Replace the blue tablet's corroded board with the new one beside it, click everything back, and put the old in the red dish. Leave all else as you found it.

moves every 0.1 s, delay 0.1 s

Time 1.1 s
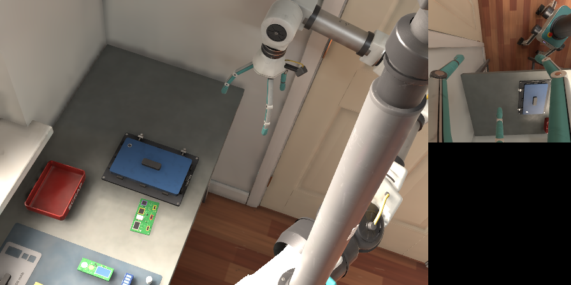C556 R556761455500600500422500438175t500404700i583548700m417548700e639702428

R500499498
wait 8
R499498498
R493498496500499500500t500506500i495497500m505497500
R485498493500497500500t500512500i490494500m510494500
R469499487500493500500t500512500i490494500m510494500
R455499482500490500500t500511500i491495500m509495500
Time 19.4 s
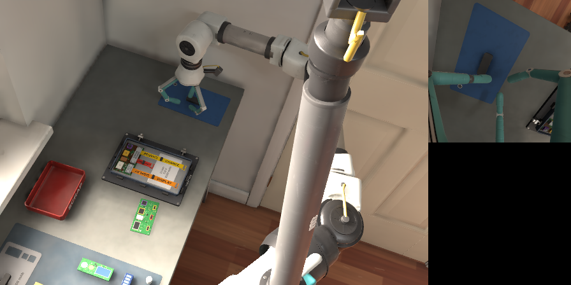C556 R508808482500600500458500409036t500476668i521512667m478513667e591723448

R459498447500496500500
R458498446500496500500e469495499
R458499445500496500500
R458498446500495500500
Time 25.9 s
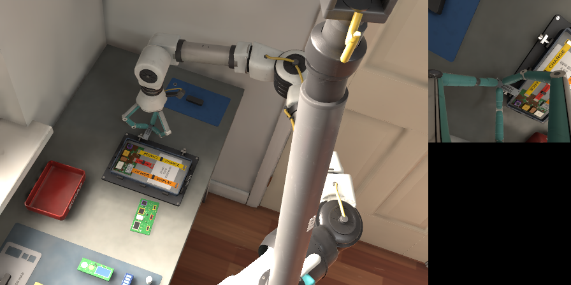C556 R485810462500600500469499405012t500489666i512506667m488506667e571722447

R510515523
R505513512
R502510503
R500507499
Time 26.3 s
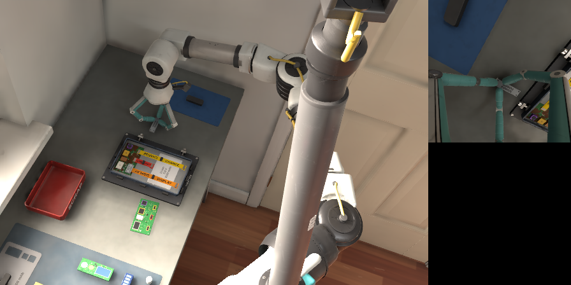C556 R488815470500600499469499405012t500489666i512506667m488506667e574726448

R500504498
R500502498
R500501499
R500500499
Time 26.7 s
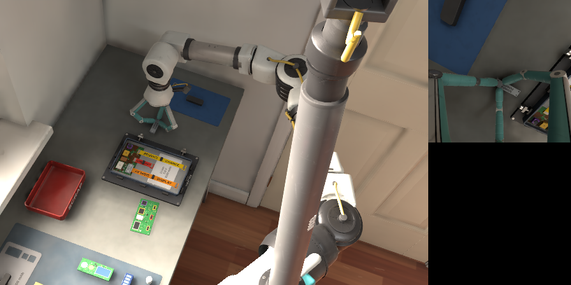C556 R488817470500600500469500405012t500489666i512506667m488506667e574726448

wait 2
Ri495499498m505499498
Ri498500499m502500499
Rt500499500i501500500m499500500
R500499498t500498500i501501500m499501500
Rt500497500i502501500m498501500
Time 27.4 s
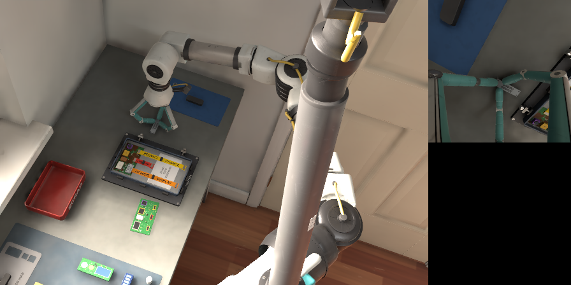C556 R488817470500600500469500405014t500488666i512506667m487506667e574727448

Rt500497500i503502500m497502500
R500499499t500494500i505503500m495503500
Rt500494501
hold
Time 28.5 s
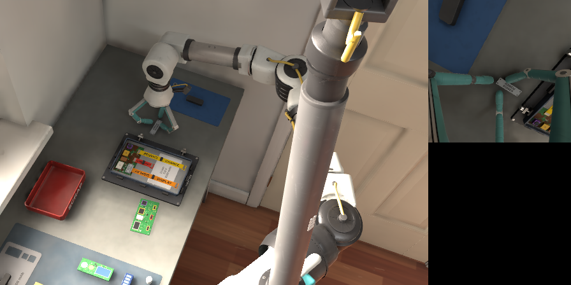C556 R488818471500600500469500405027t500480667i518510667m482510667e573727448

R500488497
R498479491
R496473483
R493476467
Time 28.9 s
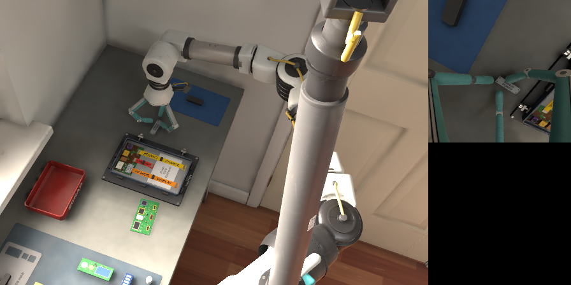C556 R488815470500600500469500405027t500480667i518510667m482510667e574725448

R490483453e495487498
R488491441
R487495436
R487498436
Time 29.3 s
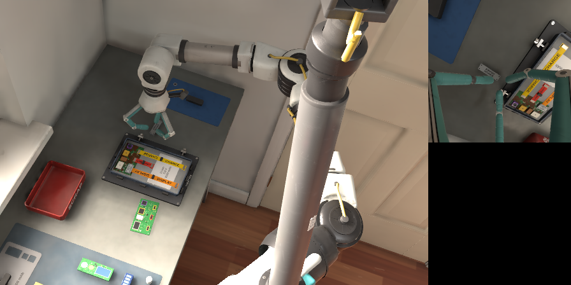C556 R485808456500600500469500405027t500480667i518510667m482510667e573720447

R488498441
R490499453499501499500
R493499467
R497499481
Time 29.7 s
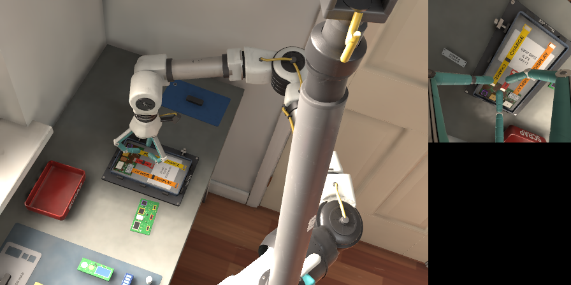C556 R481808436500600501469501405027t500480667i518510667m482510667e568718446

hold
hold
R500499499
hold
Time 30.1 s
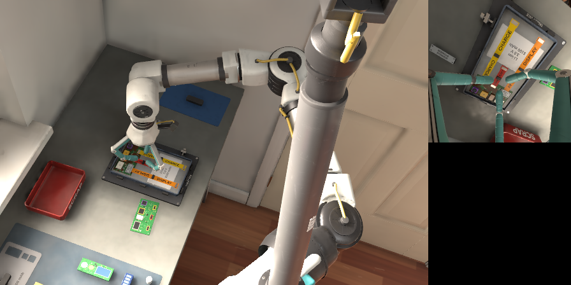C556 R480808431501600500468500405027t500480667i518510667m482510667e566718445

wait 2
R500500499t500505500i495498500m504498500
R500501499500500501500
R500505499t500505500m504498500
R500508499t500504500i496498500m504498500
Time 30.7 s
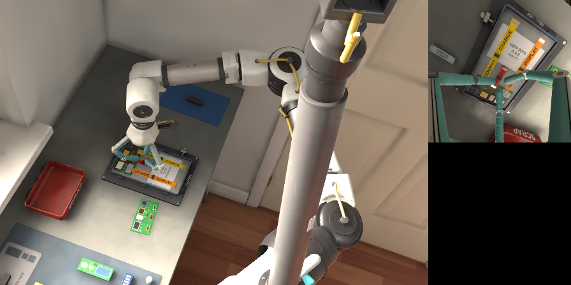C556 R480809431500600500468500405019t500485667i514508667m485508667e566718445

R499510499t500503498i496498498m504498498
R499511499t500501500i499499500m501499500
R500509499t500503499i497498499m503498499
R500507498t500507497i493496496m508496496
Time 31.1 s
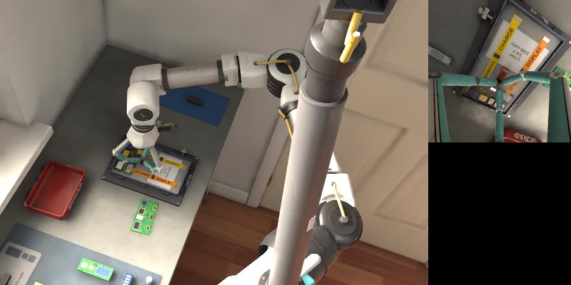C556 R480812431500600499468499405012t500488666i511506667m489506666e566720446

R500505498t500501500i498499500m502499500
Rt500497502i503502502m498501502
R500501499i505503503
Rt500496503
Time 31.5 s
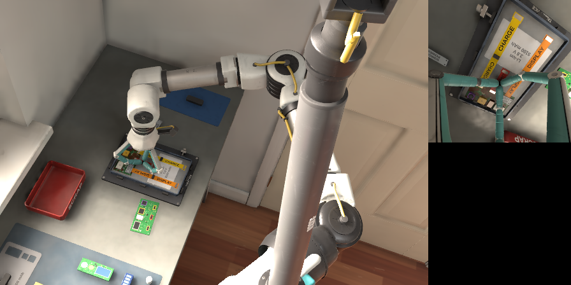C556 R480814431500600500468499405007t500491665i509505667m491505667e566721446

Rt500496503
Rt500495503
hold
Rt500499503i498499500m503499500
Rt500503501i496498500m504498500
Rm504498500
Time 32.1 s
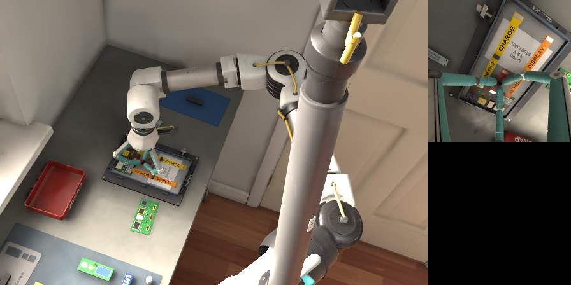C556 R480815431500600500468500405012t500487668i511506667m490506668e566722446

Rt500500499i496498500m501500500
Rt500503498i497498498m504498497
Rt500505497i495497497m506497496
hold
Ri495498496m506497496
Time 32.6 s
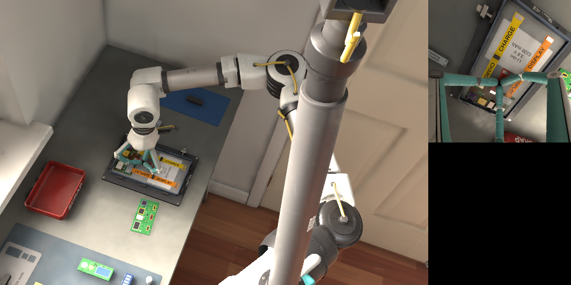C556 R480814431500600500468499405005t500491666i508504668m492505668e566722446

hold
R500498498t500504498i494497496m507496496
Rt500505498
R500497498i493496495m508495495
Rt500506497i492496495m509495494
Rt500507496i491495494
R500496498m511494493
Rt500508495i490494493
Rt500509495i489494493m512493492
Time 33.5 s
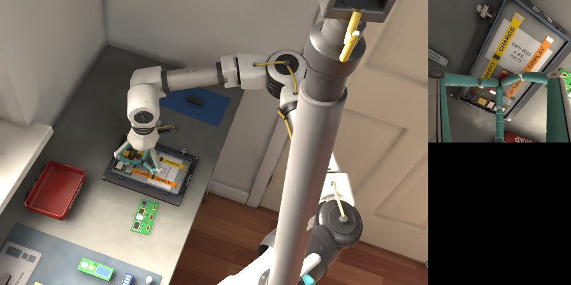C556 R480814431500600500468499405005t500491666i508504667m492505668e566721446

R500498499m513493492
Rt500510494i488493492m513492491
R500498499i487493492m514492491
R500497499t500511493i486492491m515491489
hold
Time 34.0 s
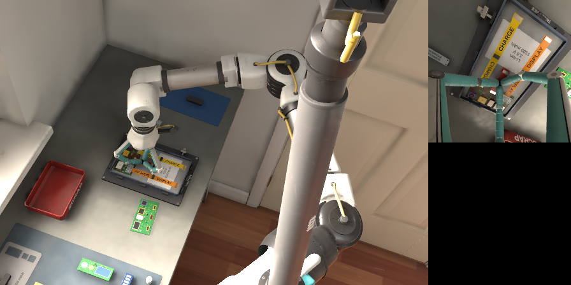C556 R480813431500600500468499405005t500491666i508505667m492505668e566721446

Rt500512492i485491490m516491488
R500498499t500513492m517490488
hold
hold
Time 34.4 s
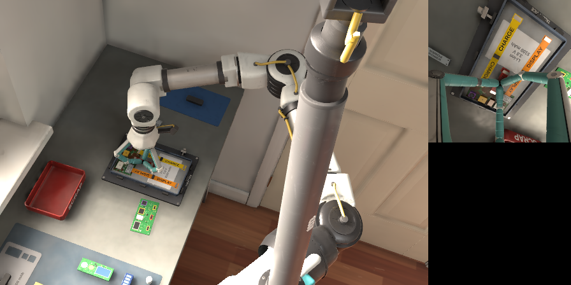C556 R480813431500600500468499405005t500492666i508505667m492505668e566721446

R501498498500500499500t500511493i486491491m516491489
R504498497500500498500t500511494i487492492m515491490
R508498496499500497500t500510494m514492490
R513498495t500510495i488493493m514492491e507497501
R518499494t500509495m513492491
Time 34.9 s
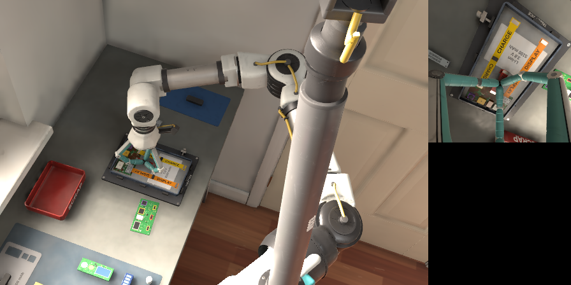C556 R482813431502600499468500405005t500492666i508505667m492505668e566721446

R521499492i489493493
R520500492
R517501493m513493491
R511502495500500499500
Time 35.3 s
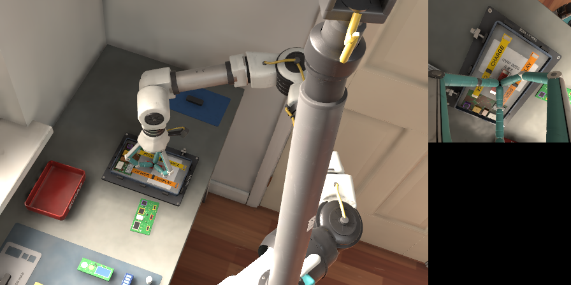C556 R489813428502600499468499405005t500492666i508505667m492505668e573719447

R506503497
hold
hold
hold
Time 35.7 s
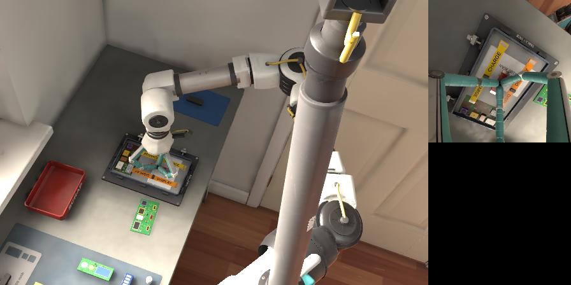C556 R491814428503600499468500405005t500492666i508505667m492505668e574720447

hold
Rt500504498i494497497m507496496
Rt500499500i499500500m501500500
Ri501500500m499500500
Rt500498500i502501500m498501500
Rt500498500
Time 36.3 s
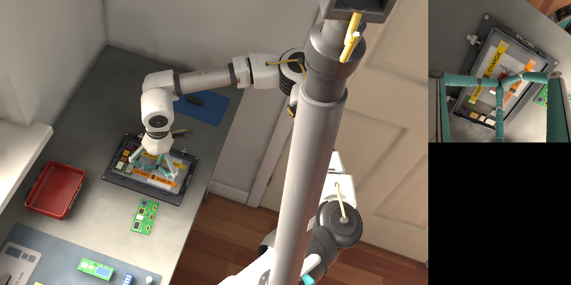C556 R491814428503600499468500405006t500491666i508505667m492505668e574720447

Rt500498501i502501500m498501500
R500497499i501501500
R501493499t500499501
R502488503501500501500
